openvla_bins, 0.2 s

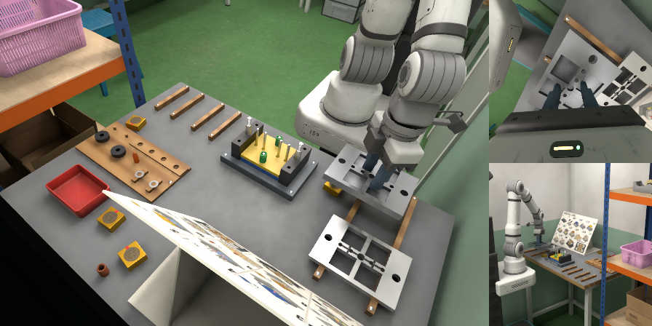R 258 24 609, -6 67 74, 5 75 -66, 38. Camera 545, 6 -67 -74

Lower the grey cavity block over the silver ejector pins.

125 124 125 128 128 128 0
